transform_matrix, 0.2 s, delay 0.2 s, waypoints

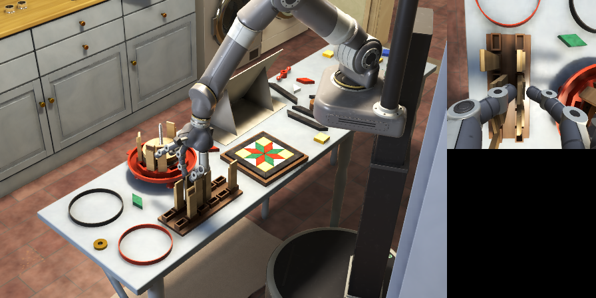R 518 329 920, 15 22 -97, 88 -48 2, 14, tips 0 -19 176, 30 125 157, 0 18 178, -30 122 159. Base. Camera -11 1821 2147, 22 -78 -58, -96 -27 1
matrix: 0.460 0.876 0.145 0.518 0.849 -0.482 0.216 0.329 0.259 0.024 -0.965 0.920; gripper: 0.014; thumb: 0.000 -0.019 0.176; index: 0.030 0.125 0.157; middle: 0.000 0.018 0.178; ring: -0.030 0.122 0.159
base: 0.000 0.000 0.000

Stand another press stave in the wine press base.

matrix: 0.459 0.870 0.178 0.515 0.850 -0.489 0.197 0.330 0.259 0.061 -0.964 0.919; gripper: 0.003; thumb: 0.000 -0.014 0.176; index: 0.030 0.124 0.158; middle: 0.000 0.013 0.178; ring: -0.030 0.124 0.157
